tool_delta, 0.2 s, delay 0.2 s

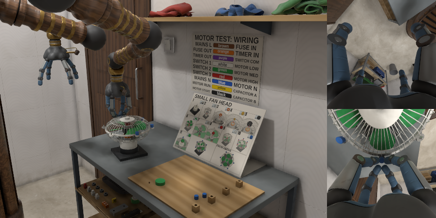R -236 474 1490, 0 100 0, -95 0 32, 15, tips 0 -21 178, 21 1 179, 0 14 176, -14 0 176. L -574 310 1640, 0 100 0, 77 0 -64, 195, tips 0 110 179, 110 0 179, 0 -110 179, -110 0 179. Base. Camera 634, 0 28 96, 100 1 0

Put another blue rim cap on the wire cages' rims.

R500500504500500500485t500504498i494496497m500500500r500500500 L500500500500500500500 B500500500
